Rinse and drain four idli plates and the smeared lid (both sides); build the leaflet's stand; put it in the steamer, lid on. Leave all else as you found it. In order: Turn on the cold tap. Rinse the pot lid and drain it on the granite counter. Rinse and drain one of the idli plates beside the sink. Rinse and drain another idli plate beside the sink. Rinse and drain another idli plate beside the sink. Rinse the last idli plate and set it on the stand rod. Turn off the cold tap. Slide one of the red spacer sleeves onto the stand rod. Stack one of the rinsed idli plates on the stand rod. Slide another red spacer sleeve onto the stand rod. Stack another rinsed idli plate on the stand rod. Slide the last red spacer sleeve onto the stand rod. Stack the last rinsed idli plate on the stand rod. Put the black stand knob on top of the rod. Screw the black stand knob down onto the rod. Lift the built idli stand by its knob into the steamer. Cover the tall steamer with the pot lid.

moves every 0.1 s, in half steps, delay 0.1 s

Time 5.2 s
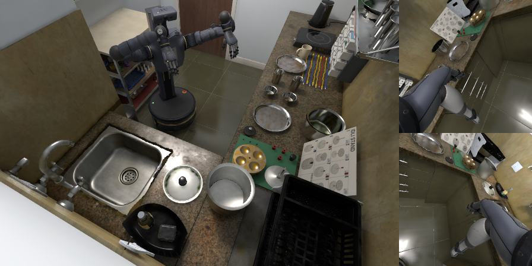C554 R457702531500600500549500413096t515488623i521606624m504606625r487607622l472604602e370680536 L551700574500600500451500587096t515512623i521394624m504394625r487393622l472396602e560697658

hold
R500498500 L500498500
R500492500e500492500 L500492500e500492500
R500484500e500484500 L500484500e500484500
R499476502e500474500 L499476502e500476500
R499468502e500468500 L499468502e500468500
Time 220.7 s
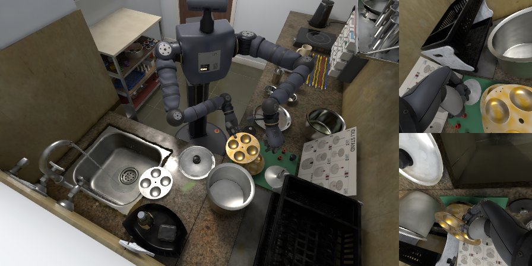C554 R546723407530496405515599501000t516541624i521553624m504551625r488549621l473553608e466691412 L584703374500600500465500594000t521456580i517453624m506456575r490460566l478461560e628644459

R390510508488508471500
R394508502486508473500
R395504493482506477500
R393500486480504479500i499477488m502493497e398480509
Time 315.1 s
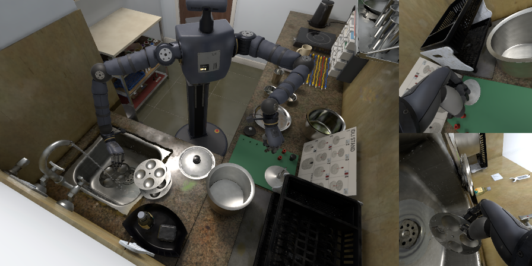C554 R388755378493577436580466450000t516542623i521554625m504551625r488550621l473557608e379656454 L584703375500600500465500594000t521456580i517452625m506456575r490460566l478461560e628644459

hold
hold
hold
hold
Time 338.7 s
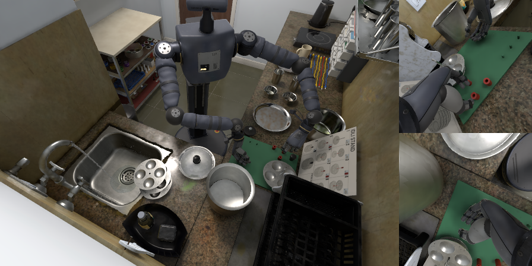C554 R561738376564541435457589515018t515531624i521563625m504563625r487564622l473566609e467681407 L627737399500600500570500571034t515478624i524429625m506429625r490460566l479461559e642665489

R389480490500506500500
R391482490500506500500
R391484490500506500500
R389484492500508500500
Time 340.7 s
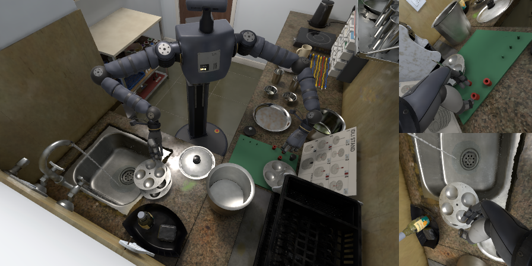C554 R441720372526531409463591520018t515531624i521563625m504563625r487564622l473566609e380652450 L627736399500600500570500571034t515478624i524429625m506429625r490460566l479461559e642665489

R394478502488522503500
R394478502488524503500
R394478502488524501500
R394478500488524501500e486476555
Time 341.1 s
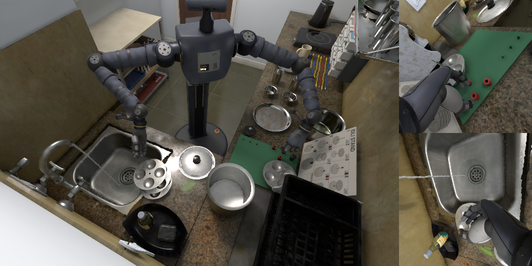C554 R418715372510523403465592518018t515531624i521563625m504563625r487564622l473566609e376644462 L627736399500600500570500571034t515478624i524429625m506429625r490460566l479461559e642665489

R392478502488526501500
R394478500486526501500
R394478498486526501500
R394478498486528501500
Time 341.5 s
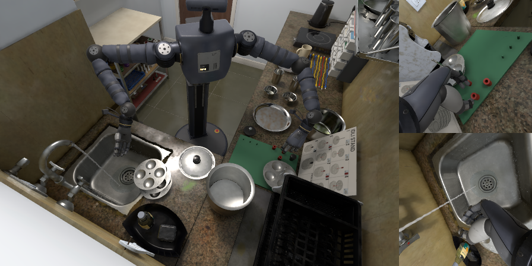C554 R394710372491514401468593516018t515531624i521563625m504563625r487564622l473566609e375640472 L627736399500600500570500571034t515478624i524429625m506429625r490460566l479461559e642665489

R393478496486530501500
R395480495486530501500e497500520
R395480493486528499500
R397482489488526499500
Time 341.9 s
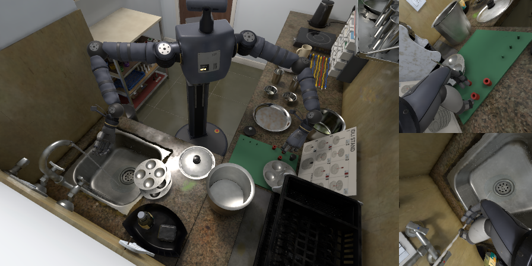C554 R370706371471503404471595512018t515531624i521563625m504563625r487564622l473566609e374639476 L627737399500600500570500571034t515478624i524429625m506429625r490460566l479461559e642665489

R402482479490524499500
R422488449492516499500
R443494428496508500500
R470498446
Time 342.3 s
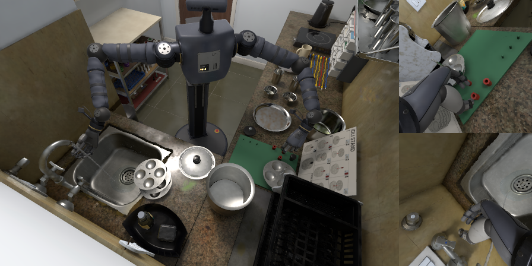C554 R352703362459498409473596510018t515531624i521563625m504563625r487564622l473566609e375642469 L627736399500600500570500571034t515478624i524429625m506429625r490460566l479461559e642665489

R493500480500502500500
hold
hold
hold
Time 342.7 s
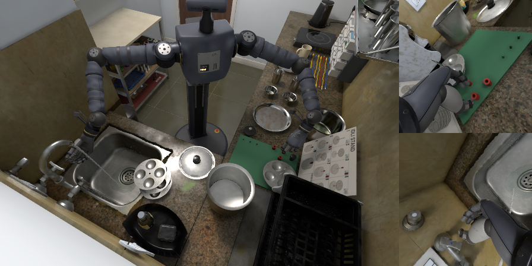C554 R351702360458498409473596510018t515531624i521563625m504563625r487564622l473566609e375642467 L627736399500600500570500571034t515478624i524429625m506429625r490460566l479461559e642665489

hold
R498502498
R498502498
R500502500
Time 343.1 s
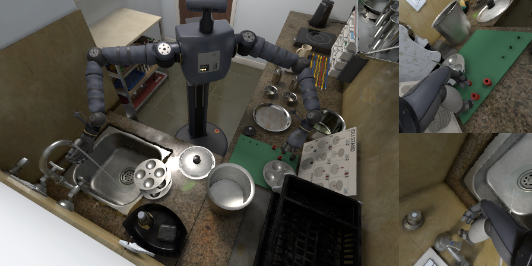C554 R351703359458498409473596510018t515531624i521563625m504563625r487564622l473566609e375643467 L627736399500600500570500571034t515478624i524429625m506429625r490460566l479461559e642665489

hold
hold
hold
hold
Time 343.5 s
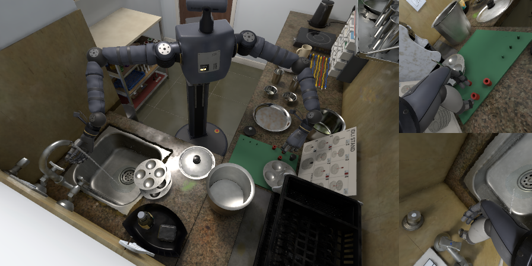C554 R351703359458498409473596510018t515531624i521563625m504563625r487564622l473566609e375643467 L627736399500600500570500571034t515478624i524429625m506429625r490460566l479461559e642665489

hold
hold
hold
hold
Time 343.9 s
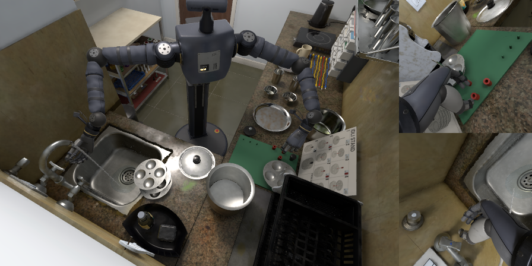C554 R351703359458498409473596510018t515531624i521563625m504563625r487564622l473566609e375643467 L627736399500600500570500571034t515478624i524429625m506429625r490460566l479461559e642665489

hold
hold
hold
hold
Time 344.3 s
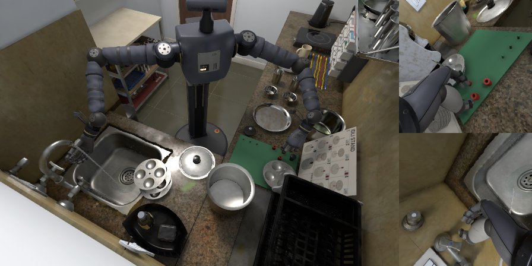C554 R351703359458498409473596510018t515531624i521563625m504563625r487564622l473566609e375643467 L627736399500600500570500571034t515478624i524429625m506429625r490460566l479461559e642665489

hold
hold
hold
hold
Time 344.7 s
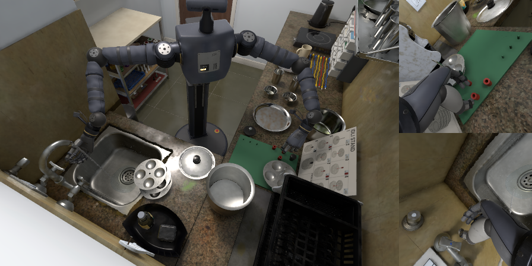C554 R351703359458498409473596510018t515531624i521563625m504563625r487564622l473566609e375643467 L627736399500600500570500571034t515478624i524429625m506429625r490460566l479461559e642665489

hold
hold
hold
hold
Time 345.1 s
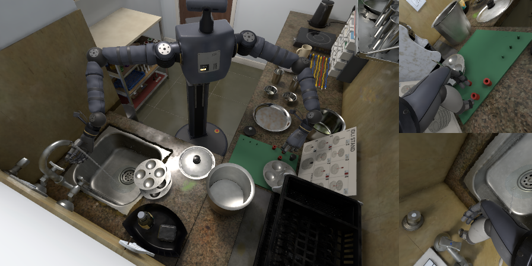C554 R351703359458498409473596510018t515531624i521563625m504563625r487564622l473566609e375643467 L627736399500600500570500571034t515478624i524429625m506429625r490460566l479461559e642665489

hold
hold
hold
hold
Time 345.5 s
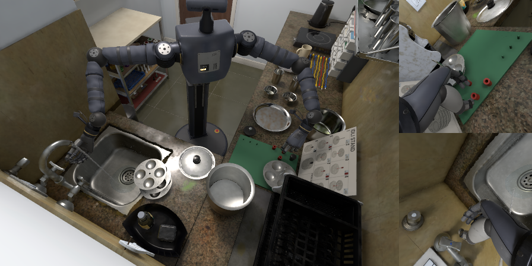C554 R351703359458498409473596510018t515531624i521563625m504563625r487564622l473566609e375643467 L627736399500600500570500571034t515478624i524429625m506429625r490460566l479461559e642665489

hold
hold
hold
hold
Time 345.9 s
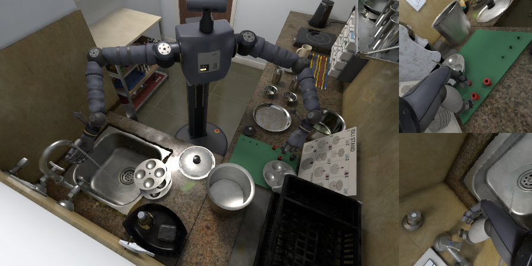C554 R351703359458498409473596510018t515531624i521563625m504563625r487564622l473566609e375643467 L627736399500600500570500571034t515478624i524429625m506429625r490460566l479461559e642665489

hold
hold
hold
hold
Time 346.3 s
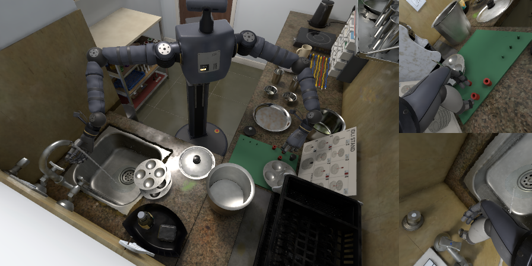C554 R351703359458498409473596510018t515531624i521563625m504563625r487564622l473566609e375643467 L627736399500600500570500571034t515478624i524429625m506429625r490460566l479461559e642665489

hold
hold
hold
hold
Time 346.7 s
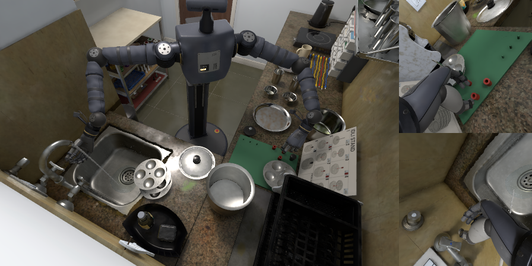C554 R351703359458498409473596510018t515531624i521563625m504563625r487564622l473566609e375643467 L627736399500600500570500571034t515478624i524429625m506429625r490460566l479461559e642665489

hold
hold
hold
hold
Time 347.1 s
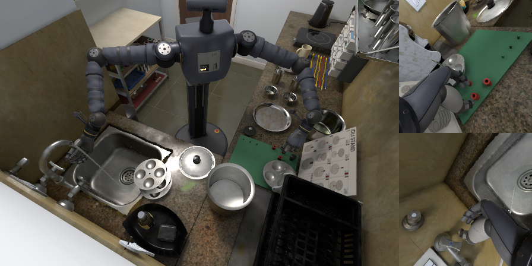C554 R351703359458498409473596510018t515531624i521563625m504563625r487564622l473566609e375643467 L627736399500600500570500571034t515478624i524429625m506429625r490460566l479461559e642665489

hold
hold
hold
hold
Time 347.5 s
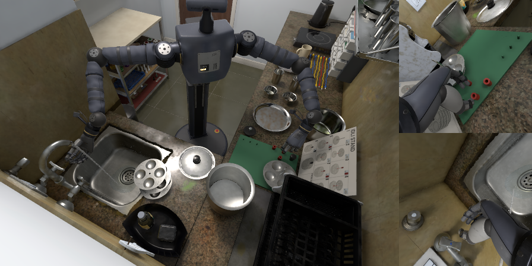C554 R351703359458498409473596510018t515531624i521563625m504563625r487564622l473566609e375643467 L627736399500600500570500571034t515478624i524429625m506429625r490460566l479461559e642665489

R504486496502500502500t500498500i500502500m500502500r500502500l500502500 L500516506
R505474492504500504500t500491500i500508500m500509500r500509500l500508500 L503532510
R507470489504500504500 L503536508
R509470489502500504500 L502530502
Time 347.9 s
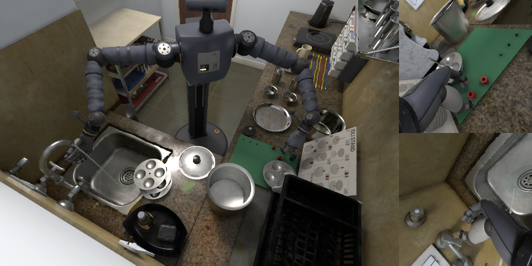C554 R352699358458499409471595513031t515524624i521570625m504570625r487570622l473572610e375642467 L627742401500600500570500571034t515478624i524429625m506429625r490460566l479461559e642667490

R507470487502500504500 L500528500
R505474486504500504500 L498524500
R498482478 L498514500
R492490471 L500506500
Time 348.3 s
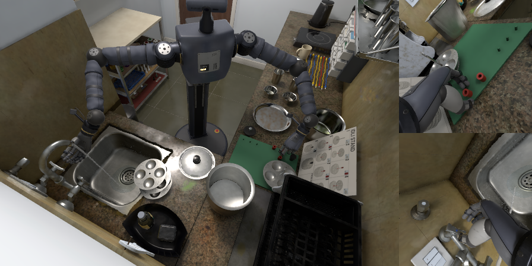C554 R353694354458500409469594515035t515522624i521571625m504572625r487572622l473574609e376643466 L627746401500600500570500571034t515478624i524429625m506429625r490460566l479461559e641670489

R486496467
R483498465
R483500463
R483500465
